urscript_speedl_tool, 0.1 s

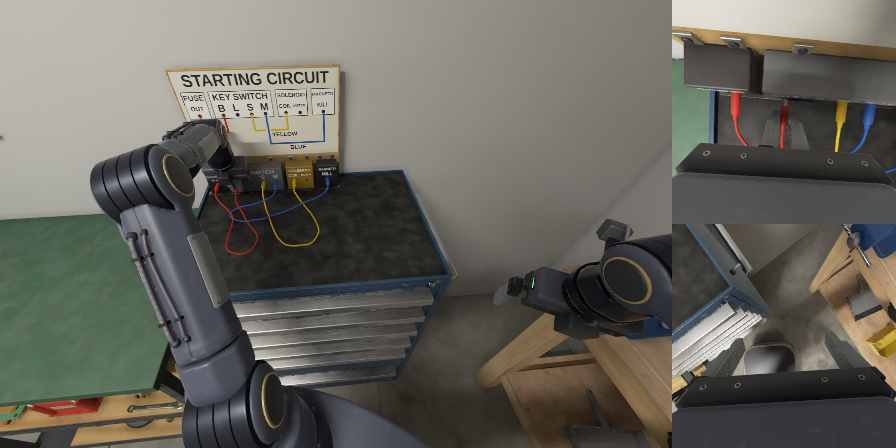R 332 412 208, 15 94 31, 91 0 -42, 110. L -306 508 666, -3 94 34, 100 0 9, 10. Base. Head 25 45. Camera 560, 0 71 71, 100 0 0

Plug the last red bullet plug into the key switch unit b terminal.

speedl(in_tool([-0.003, 0.002, -0.002, 0.00, 0.00, 0.00]), a=5) # right
rq_move(0) # right
speedl(in_tool([0.027, 0.006, 0.005, 0.00, 0.00, 0.00]), a=5) # left
rq_move(255) # left
set_base([0.000, 0.000, 0.00])
set_head([0.00, 0.00])
